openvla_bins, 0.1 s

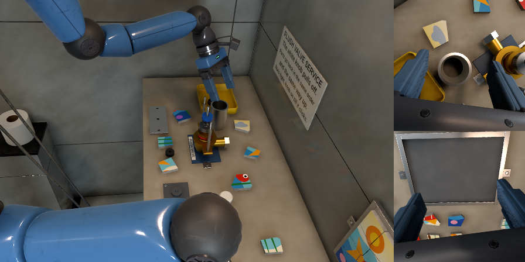R -4 265 482, -6 72 69, -29 -68 68, 94. L 80 -125 967, 34 85 40, -60 53 -60, 77. Base. Camera 722, 6 -72 -69

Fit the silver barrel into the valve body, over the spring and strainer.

128 128 128 128 128 128 255 128 133 133 128 129 129 210 128 128 128
